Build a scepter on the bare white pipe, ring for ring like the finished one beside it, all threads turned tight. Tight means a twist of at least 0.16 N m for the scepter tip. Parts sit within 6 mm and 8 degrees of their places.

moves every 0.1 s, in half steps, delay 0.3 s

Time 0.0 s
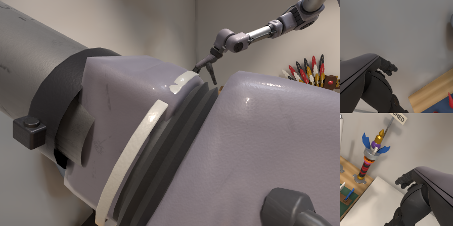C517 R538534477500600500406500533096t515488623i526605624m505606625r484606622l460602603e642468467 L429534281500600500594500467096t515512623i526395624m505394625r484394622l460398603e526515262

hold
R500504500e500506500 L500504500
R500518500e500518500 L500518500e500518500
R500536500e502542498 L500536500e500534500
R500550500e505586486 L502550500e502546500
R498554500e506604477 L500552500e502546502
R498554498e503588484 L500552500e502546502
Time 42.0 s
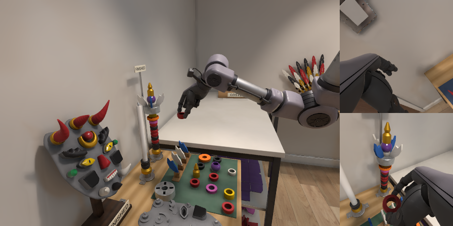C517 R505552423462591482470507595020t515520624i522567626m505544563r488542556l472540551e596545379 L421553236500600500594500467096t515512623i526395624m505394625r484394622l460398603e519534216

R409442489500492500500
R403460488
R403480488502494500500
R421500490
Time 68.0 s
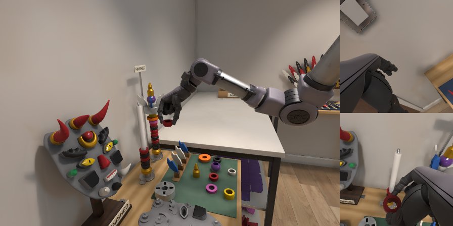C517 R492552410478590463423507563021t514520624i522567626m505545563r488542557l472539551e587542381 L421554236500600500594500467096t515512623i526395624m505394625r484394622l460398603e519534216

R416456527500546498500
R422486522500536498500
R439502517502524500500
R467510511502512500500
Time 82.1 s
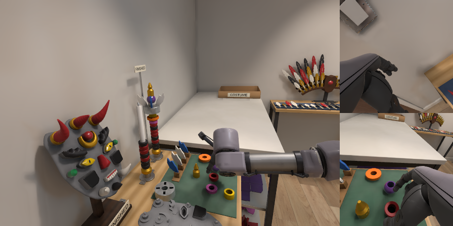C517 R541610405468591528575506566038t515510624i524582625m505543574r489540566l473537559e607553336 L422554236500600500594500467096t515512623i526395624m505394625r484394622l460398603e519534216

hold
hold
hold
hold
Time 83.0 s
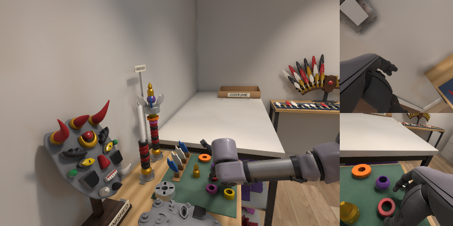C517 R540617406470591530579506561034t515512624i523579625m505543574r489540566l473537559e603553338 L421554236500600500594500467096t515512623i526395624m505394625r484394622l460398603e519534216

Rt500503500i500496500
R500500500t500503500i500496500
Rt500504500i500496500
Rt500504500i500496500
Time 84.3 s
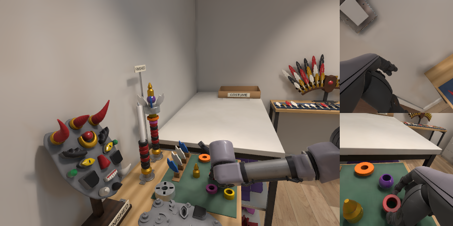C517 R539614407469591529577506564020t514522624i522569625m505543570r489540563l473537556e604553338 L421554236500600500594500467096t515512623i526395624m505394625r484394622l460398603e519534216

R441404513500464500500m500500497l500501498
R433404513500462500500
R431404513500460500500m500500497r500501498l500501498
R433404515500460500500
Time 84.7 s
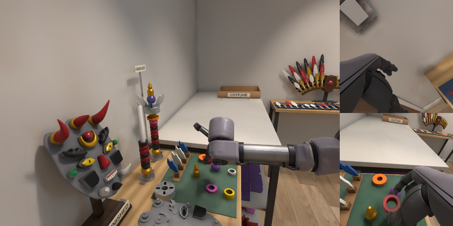C517 R530595408464591521562506578020t514521624i522568625m505543567r489540559l473538554e603553338 L421554236500600500594500467096t515512623i526395624m505394625r484394622l460398603e519534216

R433404515500460500500
R431404515500460502500t504517496m500501499r500501499l500501499
R431404513500462502500
R431404513500462500500
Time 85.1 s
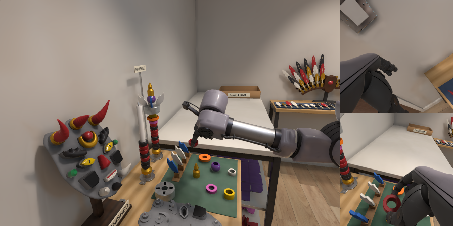C517 R518578410460591512541507591020t514521624i522568625m505544564r488541557l473539552e597553341 L421554236500600500594500467096t515512623i526395624m505394625r484394622l460398603e519534216

R431404513500460500500r500501499l500501499
R433406513500460500500
R433408513500462500500
R427412516500462502500
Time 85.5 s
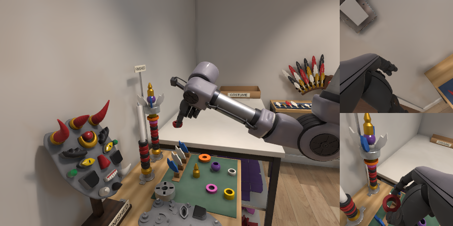C517 R501556413458591498511507599020t515521624i522568625m505544563r488542556l472540551e581549352 L421553236500600500594500467096t515512623i526395624m505394625r484394622l460398603e519534216

R421420516500460502500
R411442517500460500500
R403466518500464500500
R415490517500472502500
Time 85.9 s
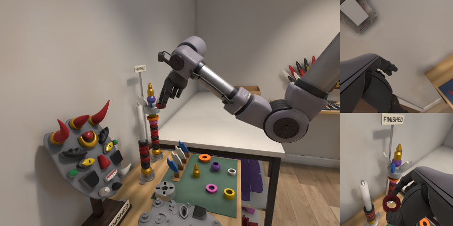C517 R489540415459591488487507599020t515521624i522568625m505544563r488543556l472540550e570544360 L421553236500600500594500467096t515512623i526395624m505394625r484394622l460398603e519534216

R437504511500480502500
R466510505
hold
hold
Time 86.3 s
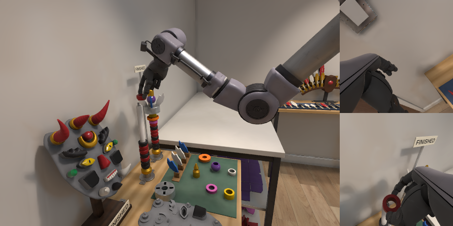C517 R470533418464591479463507592020t515521624i522568625m505544563r488543556l472540550e556532369 L421553236500600500594500467096t515512623i526395624m505394625r484394622l460398603e519534216

hold
R500500500500500500500
R500502500
R500518500
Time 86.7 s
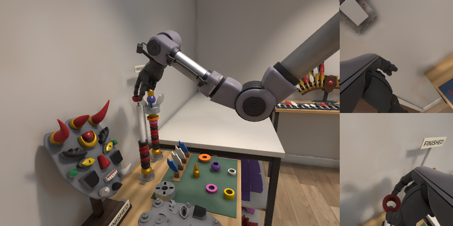C517 R468534418463591478462507592020t515521624i522568625m505544563r488543556l472540550e555532369 L421554236500600500594500467096t515512623i526395624m505394625r484394622l460398603e519534216

R502534500
R502540500
R500540500
R500556500
R500576500
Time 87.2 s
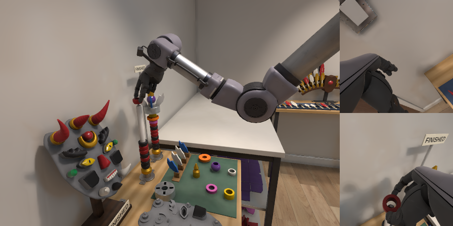C517 R468538418464591478462507592020t515521624i522568625m505544563r488543556l472540550e556533369 L421554236500600500594500467096t515512623i526395624m505394625r484394622l460398603e519534216

R500596500
R500604500
R500606498
R500596498
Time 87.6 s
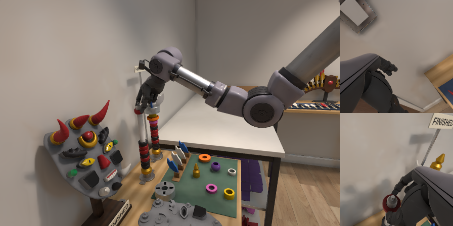C517 R468552418464591478461507592020t515521624i522568625m505544563r488543556l472540550e562537367 L421554236500600500594500467096t515512623i526395624m505394625r484394622l460398603e519534216

R500574500
R500548500
R500526500
hold
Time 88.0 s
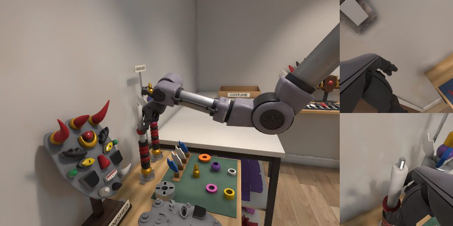C517 R468572418464591478461507592020t515522624i522568625m505544563r488543556l472540550e565540364 L421554236500600500594500467096t515512623i526395624m505394625r484394622l460398603e519534216

hold
hold
hold
hold
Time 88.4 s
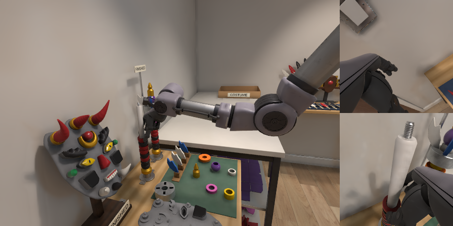C517 R468577418463591478462507592020t515521624i522568625m505544563r488543556l472540550e566540364 L421554236500600500594500467096t515512623i526395624m505394625r484394622l460398603e519534216

R500500500502500498500t502514497i499486496
R500500500504500496500t501506499i500494499
R498500500504500494500t500499500i500501500
R502500500504500494500
R520502504i500501500
R547506508t500499500
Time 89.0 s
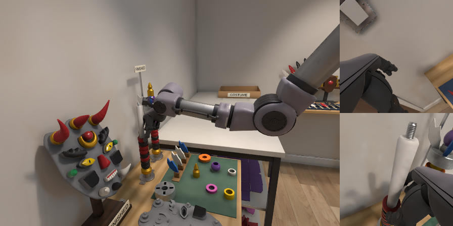C517 R468577418466592480462506592022t515520624i522569625m505544563r488543556l472540550e565540364 L421554236500600500594500467096t515512623i526395624m505394625r484394622l460398603e519534216

R575516508500502500500t500498500i500502500
R590524497500504500500t500494500i501507500m500499503r500499502l500499502
R591536479498506502500t500491500i501510500m500500506r500499505l501498505
R590544467498506502500t500491500i501511500m500499507r500499506l501498506
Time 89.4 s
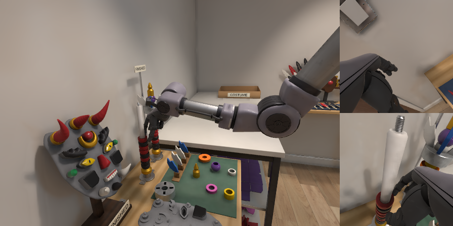C517 R477578420467593481462506592024t515519624i523571625m505544563r488543556l472540550e572544364 L421553236500600500594500467096t515512623i526395624m505394625r484394622l460398603e519534216

R587548459498506502500m500500506r500499506l500498505
R587548459498506502500m500500505r500499505l500500504
R589550459498508500500r500499504l500500503
R589550459500508500500m500500502
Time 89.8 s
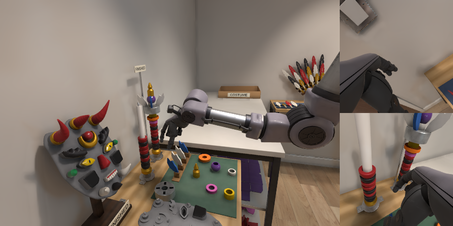C517 R495586414465592482466506594039t515510624i524583625m505543570r489541562l473538556e591550359 L421554236500600500594500467096t515512623i526395624m505394625r484394622l460398603e519534216

R587548457500506502500m500500501
R587548459498506502500
R587548461498506502500
R587550459498506502500
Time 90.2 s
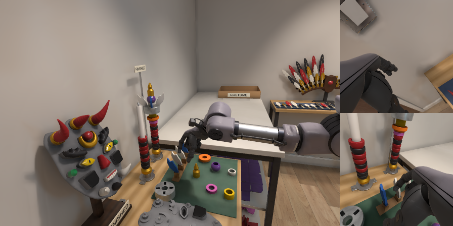C517 R513596405463592484471506596040t515509624i524584625m505544574r489540566l473538559e611553350 L421553236500600500594500467096t515512623i526395624m505394625r484394622l460398603e519534216

R577552460500506502500
R567556465500506502500
R542556475
R515546487498502500500
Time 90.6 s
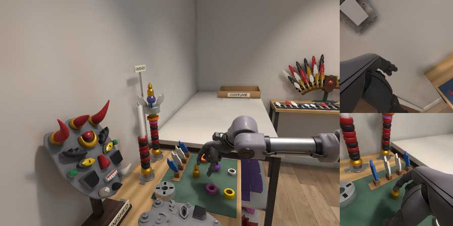C517 R531606397461591485475506597040t515509624i524584625m505544574r489540566l473538559e627550342 L421554236500600500594500467096t515512623i526395624m505394625r484394622l460398603e519534216

R500528496
hold
hold
hold
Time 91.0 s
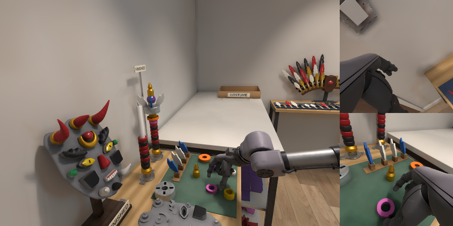C517 R536615394461591485477506597040t515509624i524584625m505544574r489540566l473538559e630549339 L421554236500600500594500467096t515512623i526395624m505394625r484394622l460398603e519534216

R492512499t500501500i500498500
R486522497t500505500i499495500
R486526495
R490520497i499495500
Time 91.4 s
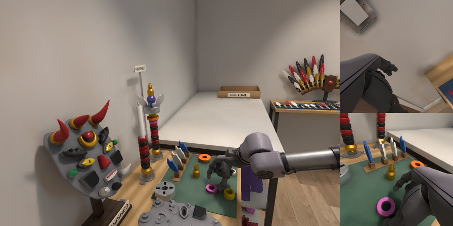C517 R536616394461591485477507597040t515509624i524583625m505544574r489540566l473538559e629550339 L421554236500600500594500467096t515512623i526395624m505394625r484394622l460398603e519534216

R496512498t500503500i499495500
Ri499495500
Rt500503500i499495500
Rt500504500i499495500
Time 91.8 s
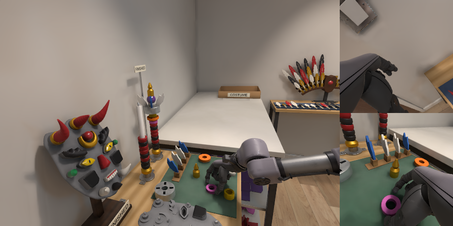C517 R534621393461591485477507597032t515513624i523577625m505544574r489540566l473538559e626551339 L421554236500600500594500467096t515512623i526395624m505394625r484394622l460398603e519534216

Rt500504500i500495500
Rt500504500i500495500
Rt500499500i500499500
Rt501506500i500494499m500500499r500500499
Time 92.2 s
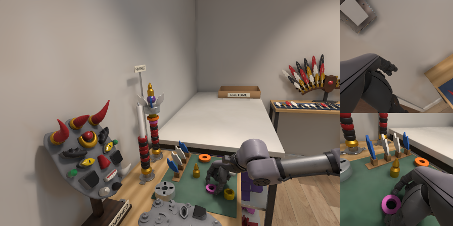C517 R534620393461591485477507597025t515517624i523571626m505544574r489540566l473538559e626551339 L421554236500600500594500467096t515512623i526395624m505394625r484394622l460398603e519534216

R500496500t501513498i499488497m500500497r500500497l500500497
R498474500t502518496i499484495
R494448502m500500497r500500497
R483420507500498500500t502518497i499483495m500500497r500500497l500500498
R469404512500496500500t502518497m500500497l500500498
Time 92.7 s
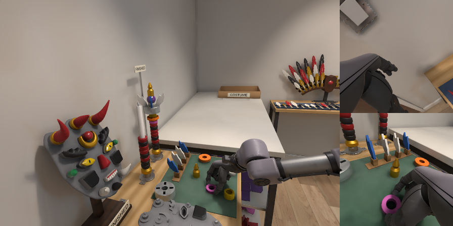C517 R534620393461591485477507597023t515519624i522569626m505544572r489540564l473538558e626550338 L421554236500600500594500467096t515512623i526395624m505394625r484394622l460398603e519534216

R453398520m500500497r500500497l500500498
R444402523500496500500m500500497l500501498
R438404525500494500500t504518496m500500497r500501497l500501498
R438406525500494500500
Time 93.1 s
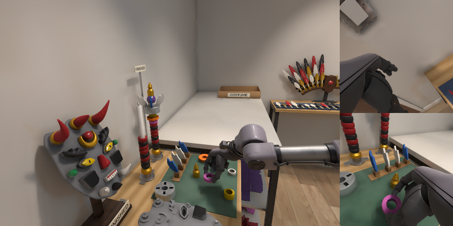C517 R529603395461591484476506597022t513519624i522569625m505544568r489540561l473538555e625551340 L421554236500600500594500467096t515512623i526395624m505394625r484394622l460398603e519534216

R436404525500494500500m500500497r500501498l500501498
R438406525500494500500
R438406525500494500500
R438402525500494500500m500501499r500501499l500501499
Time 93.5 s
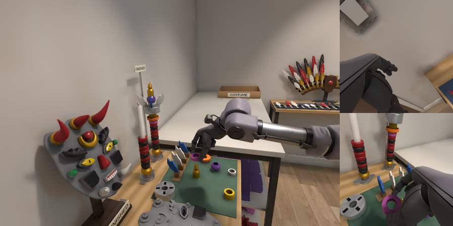C517 R518586399461591483473506596022t514519624i522569625m505544565r488541558l473539553e616552345 L421554236500600500594500467096t515512623i526395624m505394625r484394622l460398603e519534216

R436402525500494500500
R438404525
R438408525500496500500
R436406525500494500500
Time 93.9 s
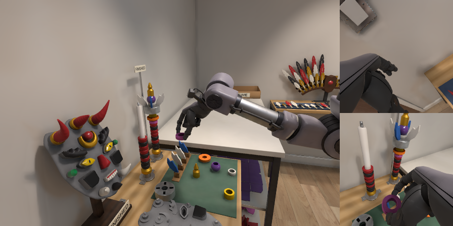C517 R506566404462590481469507595022t514519624i522569625m505544563r488542556l472540551e599552353 L421554236500600500594500467096t515512623i526395624m505394625r484394622l460398603e519534216

R432410527500494500500
R428420530502494500500
R416442533
R410466533500496500500
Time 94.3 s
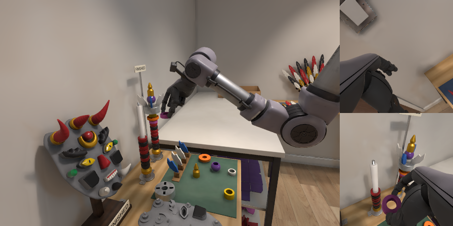C517 R491545410463590480465507593022t514519624i522569625m505545562r488542556l472540551e574545364 L421554236500600500594500467096t515512623i526395624m505394625r484394622l460398603e519534216

R420490530500496500500
R444504523
R471510512
R488506503
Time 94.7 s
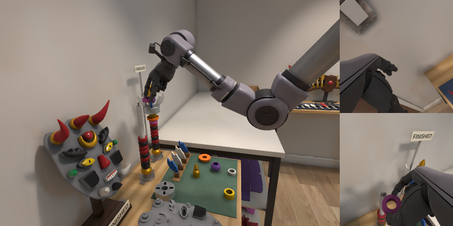C517 R474534416464591478462507592022t514519624i522569625m505545562r488542556l472540551e558534369 L421553236500600500594500467096t515512623i526395624m505394625r484394622l460398603e519534216

hold
hold
R500516498
R500532498
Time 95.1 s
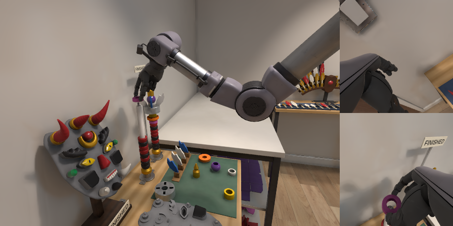C517 R468535419464591479461506592022t514519624i522569625m505545562r488542556l472540551e555532369 L421554236500600500594500467096t515512623i526395624m505394625r484394622l460398603e519534216

R502540498
R502538500
R500548500
R500562500
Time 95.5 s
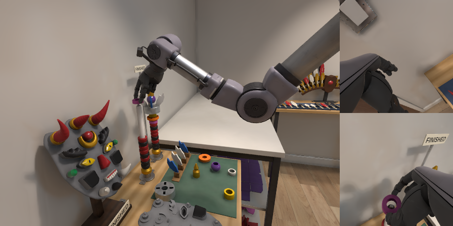C517 R468539418464591479461506592022t514519624i522569625m505545562r488542556l472540551e557534368 L421554236500600500594500467096t515512623i526395624m505394625r484394622l460398603e519534216

R500584500
R500596500
R500598500
R502586500
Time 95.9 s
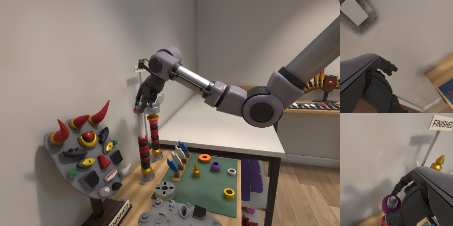C517 R468550418464591479461506592022t514520624i522569625m505545562r488542556l472540551e561537367 L421553236500600500594500467096t515512623i526395624m505394625r484394622l460398603e519534216

R500566500
R500544500
R500522500
hold
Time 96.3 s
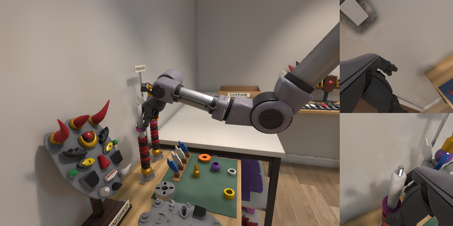C517 R468569418464591478461506592022t514520624i522569625m505545562r488542556l472540551e565540364 L421553236500600500594500467096t515512623i526395624m505394625r484394622l460398603e519534216

hold
R500500500502500498500t503513498i499487497
R500500500502500496500t501505499i500495499
R498500498504500494500t499500500i500501500
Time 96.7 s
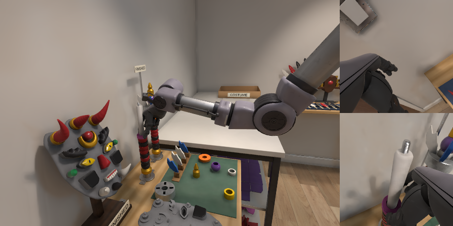C517 R468573418464591479461506592022t514520624i522569625m505545562r488542556l472540551e565540364 L421553236500600500594500467096t515512623i526395624m505394625r484394622l460398603e519534216

R502500500504500494500t499499500
R521502506502502496500t500499500
R545506516500506498500i500501500
R574516526500516500500t500497500i500502500
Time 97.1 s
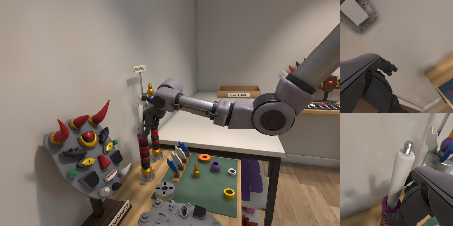C517 R468573418466592480461506592025t514518624i523571626m505545562r488542556l472540551e564540364 L421554236500600500594500467096t515512623i526395624m505394625r484394622l460398603e519534216

R589524529500526502500t500494500i501508500m500499503r500499503l500499502
R594538527500538502500t500491500i501511500m500499506r500499505l500499504
R594548525500548502500t500490500i501512500r500499505l500499504
R594554523500552502500t501489500i501511500m500500506r500499506l500499505
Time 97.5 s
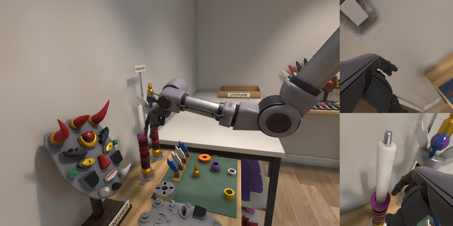C517 R479575422466593483469506595027t514516624i523572626m505545563r488542556l472540551e575544365 L421554236500600500594500467096t515512623i526395624m505394625r484394622l460398603e519534216

R590552523502552502500t501490500i501510500m500500506r500499505l500499504
R592554525502554502500t501494500m500500505r500499504l500499504
R590554523500552502500t500498500
R592556525500554500500
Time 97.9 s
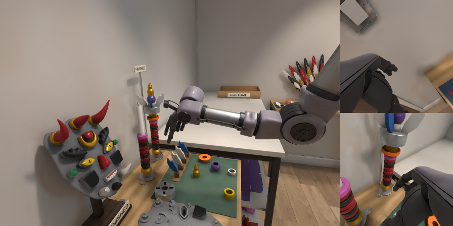C517 R498584428461592495501505600046t515504624i524587626m505544570r489541563l473539556e588549363 L421553236500600500594500467096t515512623i526395624m505394625r484394622l460398603e519534216

R592554525500554500500
R590554523502552502500
R588554523502552502500
R584558523500552502500
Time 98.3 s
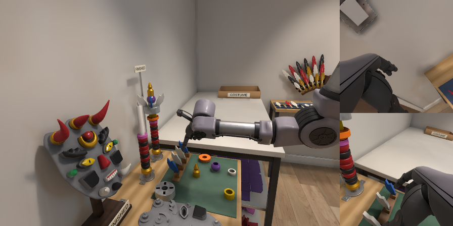C517 R514594433461591509533505594053t515500624i525592626m505544574r489540566l473538559e595550362 L421554236500600500594500467096t515512623i526395624m505394625r484394622l460398603e519534216

R570558523500548502500
R541556517500534500500
R517548511500522500500
R500528506500510500500
